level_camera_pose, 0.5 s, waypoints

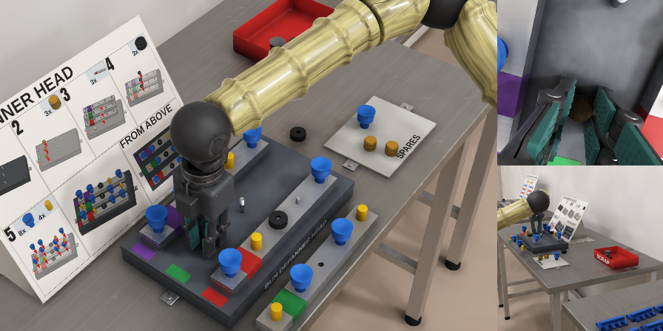R -69 960 811, 0 100 0, 80 0 -60, 21. Base. Camera 1871, 0 70 71, 100 0 0
R483740453500600500580500440021 B500500500

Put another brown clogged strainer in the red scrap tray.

R483732453500600500580500440010
